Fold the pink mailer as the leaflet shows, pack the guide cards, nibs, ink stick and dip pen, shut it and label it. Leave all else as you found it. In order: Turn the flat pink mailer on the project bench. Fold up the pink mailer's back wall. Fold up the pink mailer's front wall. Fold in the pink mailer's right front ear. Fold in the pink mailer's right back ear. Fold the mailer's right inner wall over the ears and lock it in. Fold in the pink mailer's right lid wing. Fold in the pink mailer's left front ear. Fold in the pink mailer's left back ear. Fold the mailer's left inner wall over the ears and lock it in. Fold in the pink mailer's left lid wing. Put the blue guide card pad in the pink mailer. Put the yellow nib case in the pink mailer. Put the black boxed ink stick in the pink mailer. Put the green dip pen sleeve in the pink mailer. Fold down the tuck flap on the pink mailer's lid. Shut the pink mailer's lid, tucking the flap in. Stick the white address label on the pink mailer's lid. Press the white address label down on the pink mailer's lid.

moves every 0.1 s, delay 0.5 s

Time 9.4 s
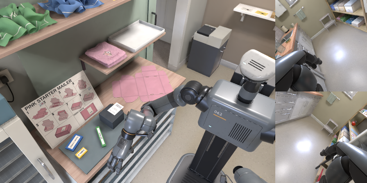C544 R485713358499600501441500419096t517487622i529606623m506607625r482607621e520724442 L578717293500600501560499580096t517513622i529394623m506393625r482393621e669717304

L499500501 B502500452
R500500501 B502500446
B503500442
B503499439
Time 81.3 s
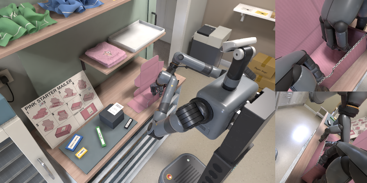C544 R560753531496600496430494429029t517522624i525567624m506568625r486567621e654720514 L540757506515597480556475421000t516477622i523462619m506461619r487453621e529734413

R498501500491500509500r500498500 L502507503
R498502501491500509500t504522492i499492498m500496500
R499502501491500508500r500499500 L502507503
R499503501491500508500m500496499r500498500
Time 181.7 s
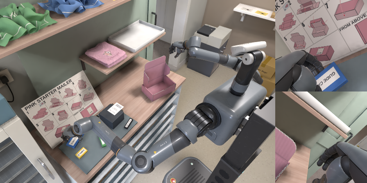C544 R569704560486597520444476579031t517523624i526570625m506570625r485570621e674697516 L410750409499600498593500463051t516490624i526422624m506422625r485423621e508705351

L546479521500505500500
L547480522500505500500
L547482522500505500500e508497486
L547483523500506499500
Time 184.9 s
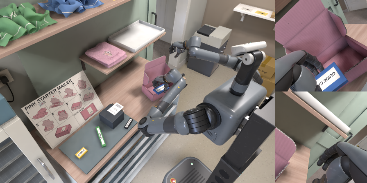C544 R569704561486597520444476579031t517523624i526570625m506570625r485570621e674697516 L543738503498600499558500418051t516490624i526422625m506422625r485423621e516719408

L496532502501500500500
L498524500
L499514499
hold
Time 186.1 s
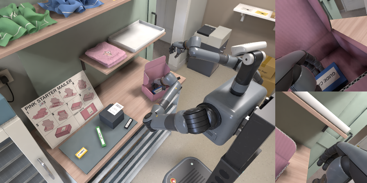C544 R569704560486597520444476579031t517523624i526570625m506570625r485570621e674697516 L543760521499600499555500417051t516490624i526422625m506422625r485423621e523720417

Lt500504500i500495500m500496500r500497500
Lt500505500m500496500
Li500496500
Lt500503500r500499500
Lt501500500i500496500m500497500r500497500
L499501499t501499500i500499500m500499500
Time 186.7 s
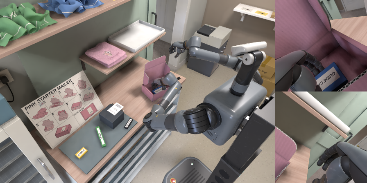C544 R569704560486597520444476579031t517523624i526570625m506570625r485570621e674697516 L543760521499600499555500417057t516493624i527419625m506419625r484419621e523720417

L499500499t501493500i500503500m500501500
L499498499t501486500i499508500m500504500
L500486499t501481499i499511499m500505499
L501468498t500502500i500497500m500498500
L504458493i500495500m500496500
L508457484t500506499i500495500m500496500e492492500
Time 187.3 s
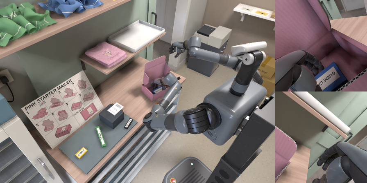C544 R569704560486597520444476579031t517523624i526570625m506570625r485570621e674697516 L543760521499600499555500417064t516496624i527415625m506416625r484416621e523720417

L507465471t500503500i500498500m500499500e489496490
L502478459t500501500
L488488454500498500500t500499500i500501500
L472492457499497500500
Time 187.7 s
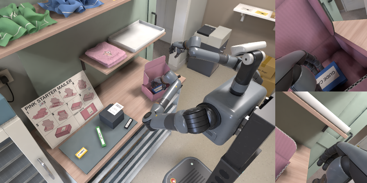C544 R569704561486597520444476579031t517523624i526570625m506570625r485570621e674697516 L543754521499600499555500417053t517488624i527418625m506418624r484415621e522719418

L461493461499497500500
L458494463499497500500e481495455
L459495464499497500500e483492455
L459494464499497500500
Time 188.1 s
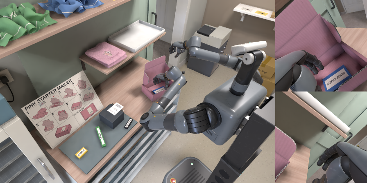C544 R569704561486597519444476579031t517523624i526570625m506570625r485570621e674697516 L546739509499600499555500417061t517493624i527414625m506415625r484415621e517718413

L459495464500497500500
L459496464500497500500
L459497463499497500500
L459497464499496501500
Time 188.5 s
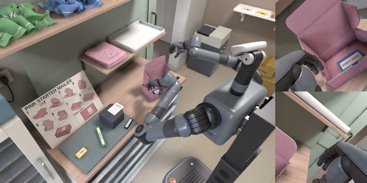C544 R569704561486597519444476579031t517523624i526570625m506570625r485570621e674697516 L531735491499600499559500419060t517492624i527415625m506415625r484415621e510718394

L459498464500496501500
L459499464500497500500e506481456
L458500464499497500500e508481459
L459500464499497500500e512487465
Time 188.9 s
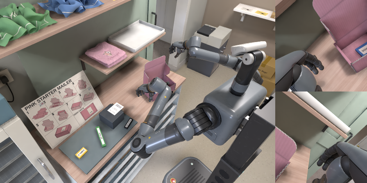C544 R569704560486597520444476579031t517523624i526570625m506570625r485570621e674697516 L514733475499600500562500422060t517492624i527415625m506415625r484415621e507714373

L459500464500497501500e515491469
L458500464500496501500
L459500464
L459502464500497500500
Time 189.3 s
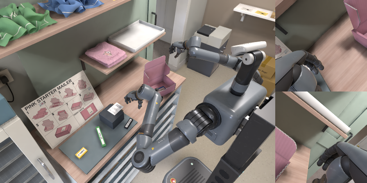C544 R569704561486597520444476579031t517523624i526570625m506570625r485570621e674697516 L496732459499600499566500425060t517492624i527415625m506415625r484415621e509707352

L459504464500496500500
L459506464499496500500
L459508464499497501500
L460511465500497501500
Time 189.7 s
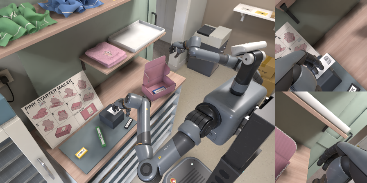C544 R569704560486597520444476579031t517523624i526570625m506570625r485570621e674697516 L478732442499600499570500428060t517492624i527415625m506415625r484415621e515703338

L460513465500497500500
L460515465500497500500
L461517466500497501500
L461518467499497501500
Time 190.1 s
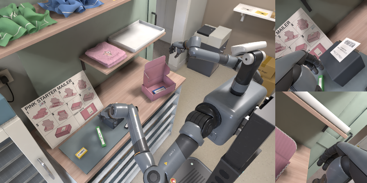C544 R569704560486597520444476579031t517523624i526570625m506570625r485570621e674697516 L460734426500600499573500432060t517492624i527415625m506415625r484415621e521702332

L461518467499497500500
L461518466500497500500e491495506
L471513474500497501500e493497505
L487505488
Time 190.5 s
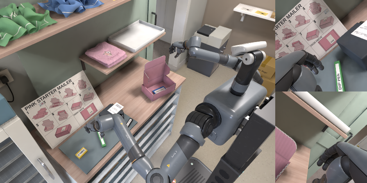C544 R569704560486597520444476579031t517523624i526570625m506570625r485570621e674697516 L442739410499600499576500435060t517492624i527415625m506415625r484415621e523702330

hold
hold
hold
L500500500
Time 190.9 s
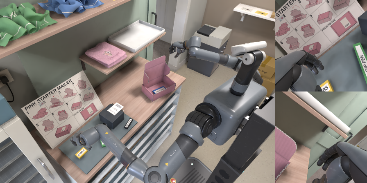C544 R569704560486597520444476579031t517523624i526570625m506570625r485570621e674697516 L427747396500600499578499438060t517492624i527415625m506415625r484415621e520702332

L500502499t500497500i500502500m500503500r500503500
L500511498500501500500t500492500i499508500m500508500r501508500
L500521497t500488500i499511500m500512500r501512500
L499522497t500489500i499512500m500512500r501512500
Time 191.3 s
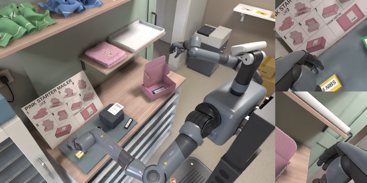C544 R569704560486597520444476579031t517523624i526570625m506570625r485570621e674697516 L422749391499600499580500439060t517492624i527415625m506415625r484415621e519702333

L499519499t500490500m500507500r500505500
L500511500t500498500i499506500m500505500r500505500
L501504500t500501500i500502500m500501500r501506500
Lt501496499i500504499m500502499
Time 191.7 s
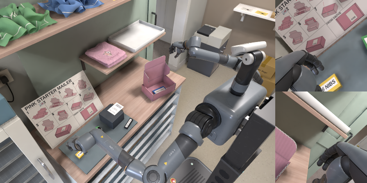C544 R569704560486597520444476579031t517523624i526570625m506570625r485570621e674697516 L422751391499600499579500439054t517489624i527418625m506418625r484418621e519702333

Lt501490498i500506498m500503499r500502499
Lt501487498r500503499
Li499507499m500504499
Lt501487498r500502499
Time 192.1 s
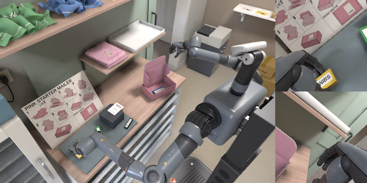C544 R569704560486597520444476579031t517523624i526570625m506570625r485570621e674697516 L422758390499600499579500439034t517479624i526429625m506429625r485429621e520705335

hold
hold
L503486503r500501500
L507469509500501500500
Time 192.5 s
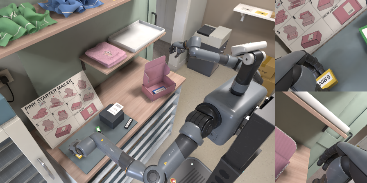C544 R569704560486597520444476579031t517523624i526570625m506570625r485570621e674697516 L422758390499600498579500439032t517479623i526430624m506430624r485431621e520705335

L515466523500502500500
L526475535500502500500
L530480539500502500500
L530482540500502500500
L530482540500503500500
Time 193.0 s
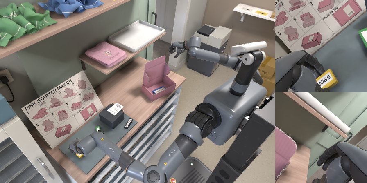C544 R569704560486597520444476579031t517523624i526570625m506570625r485570621e674697516 L422754391499600499579500439032t517479623i526430625m506430624r485430621e520704334

L531483540500503499500
L532484540501502499500
L534486539501502500500e492497508
L536488537500503500500
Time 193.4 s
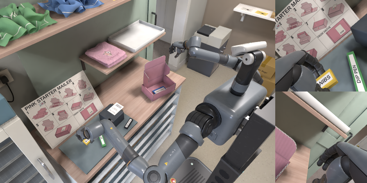C544 R569704561486597520444476579031t517523624i526570625m506570625r485570621e674697516 L433743406499600498577500436032t517479623i526430625m506430624r485430621e520702333

L538490535500503500500
L540493534500503499500
L542496533500503499500
L543498531500503500500
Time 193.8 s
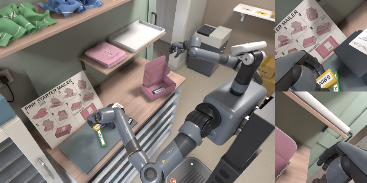C544 R569704560486597520444476579031t517523624i526570625m506570625r485570621e674697516 L447736424499600499575500434032t517479623i526430625m506430624r485430621e517702336

L544499530501503500500
L544499529501503500500
L544500528t502487497
L545500529500502499500
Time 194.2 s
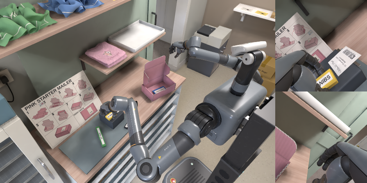C544 R569704560486597520444476579031t517523624i526570625m506570625r485570621e674697516 L461732438499600498572500431032t517479623i526430625m506430624r485430621e513702340

L544500529500503499500
L545500529500503500500
L544500529500503500500
L544501530500503499500
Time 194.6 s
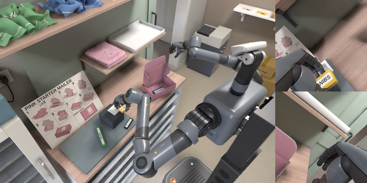C544 R569704560486597520444476579031t517523624i526570625m506570625r485570621e674697516 L480731452498600499569500428032t517479623i526430625m506430624r485430621e510704347

L543502531500503499500
L543503532501503499500
L542503532501503500500
L542504533500503500500e508506546
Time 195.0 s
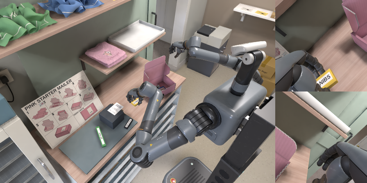C544 R569704560486597520444476579031t517523624i526570625m506570625r485570621e674697516 L502732467498600499566500425032t517479623i526430625m506430624r485430621e507709361

L542505533500503499500e511504546
L540506534500503499500e514503544
L540506534501503500500e517502543
L540506534501502500500e520500541
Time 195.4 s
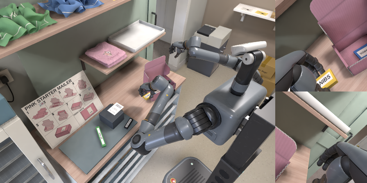C544 R569704561486597520444476579031t517523624i526570625m506570625r485570621e674697516 L521733481499600499563500422032t517479623i526430625m506430624r485430621e507715380

L538506535500502500500
L531507538500503500500
L521509540501502499500
L505515539501501499500
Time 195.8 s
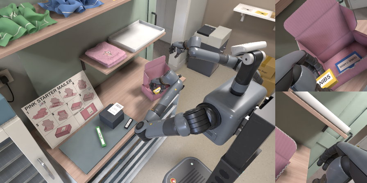C544 R569704561486597520444476579031t517523624i526570625m506570625r485570621e674697516 L539735497499600498560500420032t517479623i526430625m506430624r485430621e511717400

L492522534
L489530522
L492535511e502504498
L495532504
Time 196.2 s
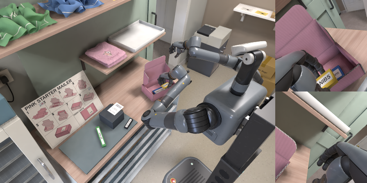C544 R569704561486597520444476579031t517523624i526570625m506570625r485570621e674697516 L553737511498600498557500418032t517479623i526430625m506430624r485430621e520717419

L497524501
L498513500
hold
hold
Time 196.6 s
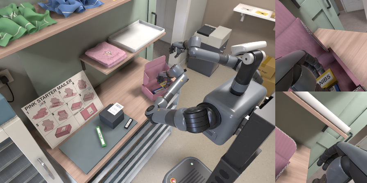C544 R569704561486597520444476579031t517523624i526570625m506570625r485570621e674697516 L552749526499600498556499417032t517479623i526430625m506430624r485430621e526715426

hold
Lt500491499i500506499m500503500
Lt500497500i500502500m500501500r500501500
Lt500501500i500499500m500499500r500499500
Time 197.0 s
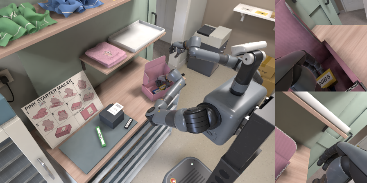C544 R569704560486597520444476579031t517523624i526570625m506570625r485570621e674697516 L551757527499600499556500417032t517479623i526430625m506430624r485431621e527717425

Lt500501500i500498500m500498500r500498500
Lt500502500i500498500m500498500r500497500
Lt500502500i500498500m500497500r500497500
Lt500504500i500497500m500496500r500496500
Lt500505500
Lt500505500i500498500
Lt500505500
hold
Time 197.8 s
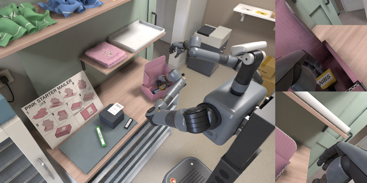C544 R569704560486597520444476579031t517523624i526570625m506570625r485570621e674697516 L551757527499600499556500417036t517480623i526428625m506428625r485428621e526717425

L500500499
hold
L500498500
L500493500
L501478498t500498500i500498500r500498500
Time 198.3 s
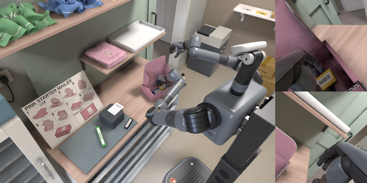C544 R569704561486597520444476579031t517523624i526570625m506570625r485570621e674697516 L551757527499600499556500417042t517484623i526425625m506424625r485425621e526717425

L503464494t500497501
L507460485i500499500r500499500
L509466474t500498500m500499500e491497494
L504478462500498500500e487503484
L494490455499496500500
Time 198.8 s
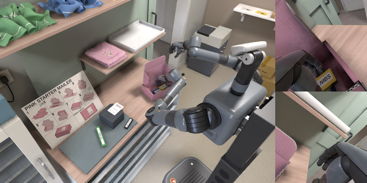C544 R569704561486597520444476579031t517523624i526570625m506570625r485570621e674697516 L551756527499600499556500417045t517486623i526425625m506424625r485425621e526717425

L481497455499494500500
L473499461499493500500
L481500476
L493501493
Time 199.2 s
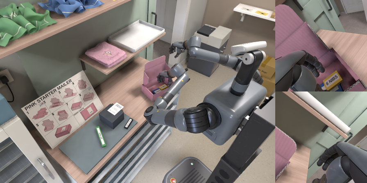C544 R569704561486597520444476579031t517523624i526570625m506570625r485570621e674697516 L554741520499600500556500417043t517484624i526423625m506424625r485423621e523715424

L499501500
hold
L498500497500499500500t499503500i500498500m500497500r500497500
L485500483500496500500t499508500i501492500m500492500r499492500
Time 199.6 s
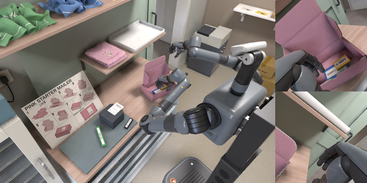C544 R569704560486597520444476579031t517523624i526570625m506570625r485570621e674697516 L547738502499600499563500422043t517483623i526423625m506423625r485423621e517719410

L472500467500493500500t500513500i501487500m500487500r499487500e487501466
L466500460500492500500t500515500i501486500m500486500r499486500e485500457
L466500460500492500500e488499456
L466500460500492500500e490497454
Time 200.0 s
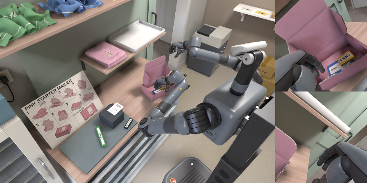C544 R569704561486597520444476579031t517523624i526570625m506570625r485570621e674697516 L546738500499600499563500423043t517483623i526423625m506423625r485423621e516720408

L467500461500492501500
L466501461499492501500
L466502460499492500500
L467506461500492500500
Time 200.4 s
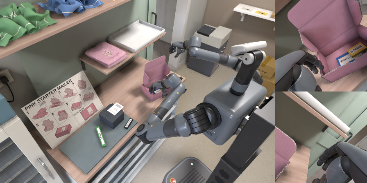C544 R569704561486597520444476579031t517523624i526570625m506570625r485570621e674697516 L536738488499600499570500428067t517495624i527411625m506411625r484411621e512720395

L467509461500492500500e505484450
L468513462499492500500e507481452
L469516463499492501500
L468518463500492501500
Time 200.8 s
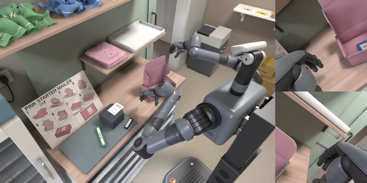C544 R569704561486597519444476579031t517523624i526570625m506570625r485570621e674697516 L521738470499600499578500438077t517501623i528407625m506406625r483407621e509718374

L470517466500493500500
L482511478
L494504493500498501500
hold
